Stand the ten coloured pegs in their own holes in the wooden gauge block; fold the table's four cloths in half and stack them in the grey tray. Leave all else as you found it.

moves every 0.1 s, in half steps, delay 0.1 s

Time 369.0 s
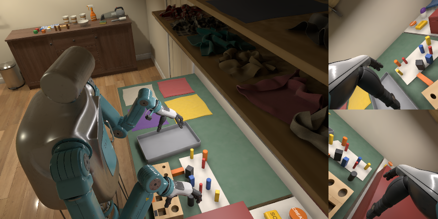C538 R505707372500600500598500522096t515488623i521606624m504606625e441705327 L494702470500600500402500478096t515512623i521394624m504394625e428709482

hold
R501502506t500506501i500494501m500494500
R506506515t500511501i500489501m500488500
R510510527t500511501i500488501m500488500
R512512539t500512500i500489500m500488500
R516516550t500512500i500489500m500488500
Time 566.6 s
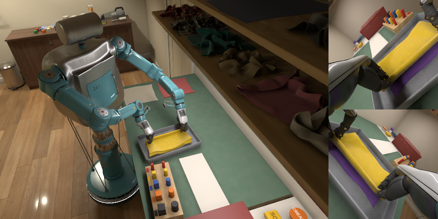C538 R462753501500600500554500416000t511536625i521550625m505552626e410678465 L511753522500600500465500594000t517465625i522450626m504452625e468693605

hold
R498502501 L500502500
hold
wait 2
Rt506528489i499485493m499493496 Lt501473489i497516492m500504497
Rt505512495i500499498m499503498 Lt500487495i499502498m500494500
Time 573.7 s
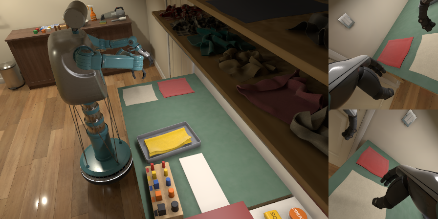C538 R434725647500600500600500498050t515514624i521579625m504579625e443665585 L445725701500600500403500522049t515485624i521421625m504421625e351685718

hold
R501504493500498500500 L495502491500496500500
R503508485500494500500 L489506481500492500500
R503510476500490500500 L484512470500488500500
R503514469500488500500 L479516461500484500500
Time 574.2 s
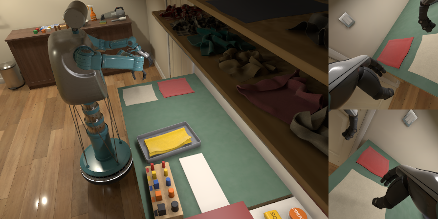C538 R435726645500600500600500501050t515514624i521579625m504579625e444665583 L444726698500600500402500519049t515485624i521421625m504421625e350686718

R505518459500484500500 L472520449500480500500
R507522451500482500500 L468522440500478500500
R508524448500480500500 L465524435500476500500
R507524446500480500500e519492442 L465524435500474500500
R507524446500480500500 L466524437500474500500
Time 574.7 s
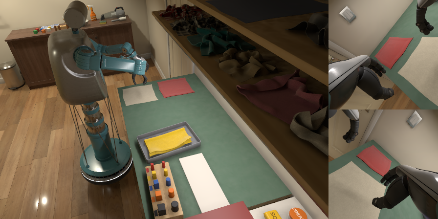C538 R436732634500600500599500517050t515514624i521579625m504579625e448665571 L436731684500600500400500499049t515485624i521421625m504421625e345694713

R506522449500482500500 L467524439500476500500
R506520456500484500500 L469520444500478500500
R505516463500486500500 L474516453501482502500
R504512473498488501500 L482512467501486502500
R503510480498492501500 L488510477500492500500
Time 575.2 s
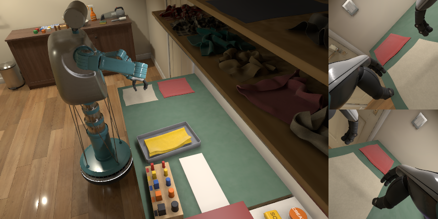C538 R438737622500600500595500531050t515514624i521579625m504579625e451664557 L428737669500600500402500479049t515485624i521421625m504421625e342703702

R501506490 L492506489500496500500
hold
L500500500
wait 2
R500506500 L500506500
R502514499 L500514500
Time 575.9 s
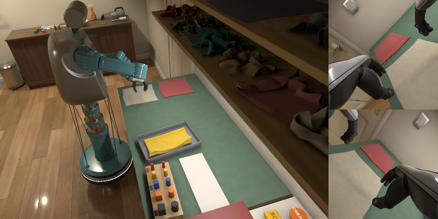C538 R438738620500600500594500534050t515514624i521579625m504579625e451664554 L426738667500600500403500476049t515485624i521421625m504421625e342705700

R502522499e497506504 L499524498
R500528500e497510506 L499530498
R499536498502502499500e493518504 L499538498
R499542498e492524502 L499542498
R500544500e490524503 L498544496
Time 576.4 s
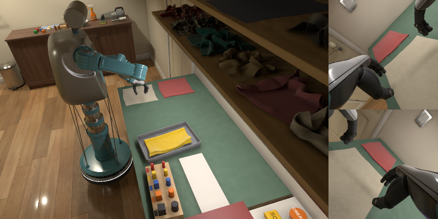C538 R438744620500600500594500533050t515514624i521579625m504579625e450667555 L426744667500600500403500476049t515485624i521421625m504421625e340706698

R501546497e490524503 L499546498
R501540497 L499540498
R499532498 L499534498
R500524500 L499524498
R500518500500502500500 L498518501
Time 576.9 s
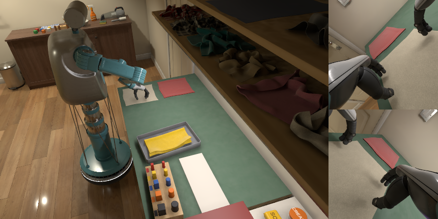C538 R438755620500600500594500533050t515514624i521579625m504579625e448673556 L426755666500600500403500476050t515485624i521421625m504421625e338707696

R500510500
hold
L500500500
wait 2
R500502500 L500502500
R500504500 L502504499
R500506500 L500506500
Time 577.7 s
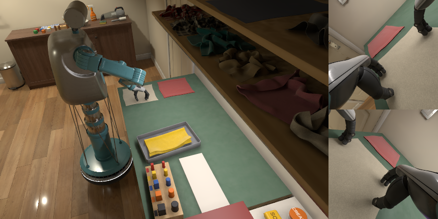C538 R438757619500600500595500532050t515514624i521579625m504579625e447674556 L426757666500600500403500476050t515485624i521421625m504421625e337708696

L500504500
R500504500 L500504500
R500506500 L500504500
L500504500
hold
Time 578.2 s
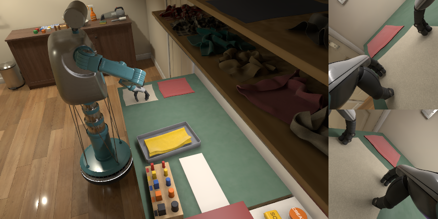C538 R438758620500600500595500532050t515514624i521579625m504579625e446675556 L426758666500600500403500476049t515485624i521421625m504421625e337708695

Lt501501500
Rm501501500
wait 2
Rt500505500i500495500m500495500 Lt500495500i500505500m500505500
L500504500
Ri500495500 Li500505500
Rt500505500i500495500m500495500 Lt500496500i500505500m500505500
Ri500495500m500495500 Lt500496500i500505500
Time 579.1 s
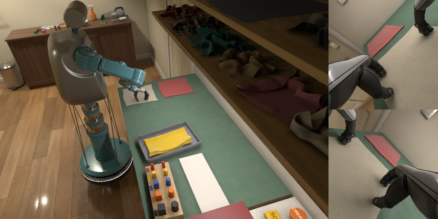C538 R438758620500600500595500532044t515516625i521574625m504575625e447675556 L426758666500600500403500476043t515483624i521425625m504425625e337708695

Rt500505500i500495500m500495500 Lt500496500i500505500m500504500
Rt500506500i500495500m500495500 Lt500495500i500505500m500505500
Ri500495500m500495500 Li500506500
Rt500507499i500495500m500495500 Lt500495500i500506500m500505500
Rt501507499i500495500m500495500 Lt500495500i500506500m500505500
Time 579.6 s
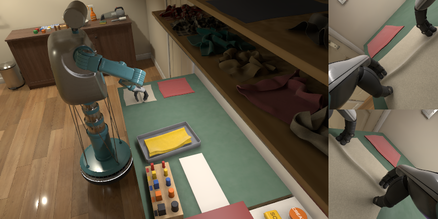C538 R438758620500600500595500532034t515518625i521567625m504567625e447675556 L426758666500600500403501476033t515479624i521430626m504432625e337708695

Rt501507500i500495500m500495500 Lt500495500i500507499m500505500
Rt500505500i500495500m500495500 Lt500495500i500508499m500505500
Rt500505500i500494500m500495500 Lt500494500i500507500m500505500
Rt500506500i500494500m500495500 Lt501494500i500505500m500505500
Rt500506500i500494500m500495500 Lt501494500i500505500m500505500
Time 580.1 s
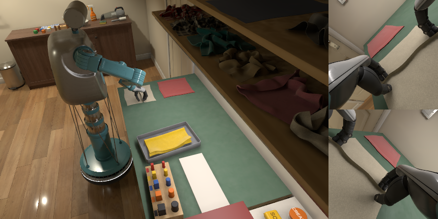C538 R438758620500600500595500532019t515525625i521560626m504559625e447675556 L426758666500600500403500476019t514473625i521439625m504440625e337708695

Rt500506500i500493499m500495500 Lt501497499i500506500m500505500
Rt500506500i500492499m500495500 L501506502500500500500i500505500m500505500
Rt500507500i500493499m500495500 Li500506500m500505500
Rt500507500i500494499m500494500 Li500506499m500505500
Rt500503499m500494499 Li500507498m500505500
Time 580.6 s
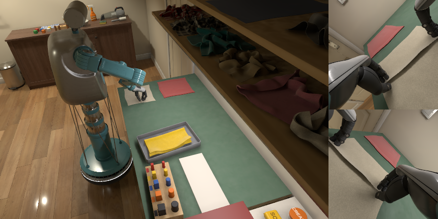C538 R438758620500600500595500532006t515532625i522551626m504553626e447675556 L426758666500600500403500476008t515470624i521447626m504447626e337708695

Rt501514496i498492497m500495497 Lt500499500i500502499m500501500
Rt502524491i497487494m500492495 Lt501489498i499506498m500502499
R499506498t503532487i497482491m501490494 Lt502479494i498512495m500505497
Rm501492496 Lt503474490i498517492m501508495
Lt503474490i498518491m501509495
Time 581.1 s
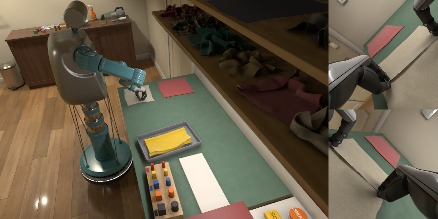C538 R438758620501600501595499532000t512536624i518549625m505548624e447675556 L426758666501600500403500477001t515467624i521452625m504451625e337708695

hold
hold
Lm500508496
Lt502474490
hold
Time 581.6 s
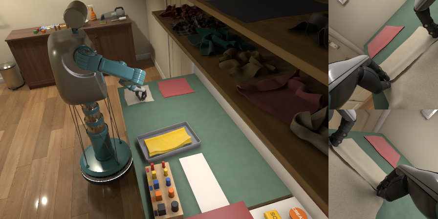C538 R438758620501600501595499532000t514538624i522548625m505548625e447675556 L427758666501600500403501476000t516466624i522452625m504453624e337708695

Lm501508496
hold
hold
Lt502474490m502508496
hold
hold
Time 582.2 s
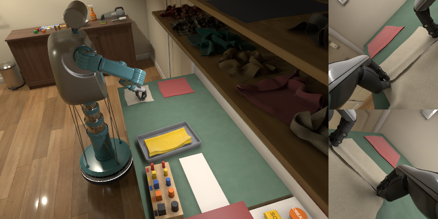C538 R438758620501600500595499532000t514538624i522548625m505548625e447675556 L427758666501600500403501476000t516466624i522451625m504454625e337708695

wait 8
R498504496 L496504502
R498498496 L496500502
R498490496 L498492501
R499484498 L497484499
R500476500e510482497 L498476501
